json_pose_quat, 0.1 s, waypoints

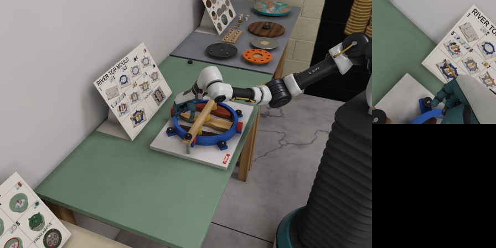R 541 -558 141, -1 1 -100, 55 -83 -1, 22, tips 15 21 124, 15 73 125, 7 43 74, -10 40 66, -21 39 60. Base. Camera 1226 308 970, -49 -62 -61, -78 63 -1
{"arm": {"position": [0.541, -0.558, 0.141], "rotation": [0.004, -0.958, -0.287, 0.002], "gripper": 0.022, "thumb": [0.015, 0.021, 0.124], "index": [0.015, 0.073, 0.125], "middle": [0.007, 0.043, 0.074], "ring": [-0.010, 0.040, 0.066], "little": [-0.021, 0.039, 0.060]}, "base": [0.000, 0.000, 0.000]}

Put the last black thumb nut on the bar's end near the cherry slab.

{"arm": {"position": [0.541, -0.557, 0.142], "gripper": 0.023, "thumb": [0.014, 0.021, 0.124], "index": [0.016, 0.073, 0.125], "middle": [0.007, 0.044, 0.074], "little": [-0.021, 0.039, 0.059]}, "base": [-0.013, -0.044, -0.056]}
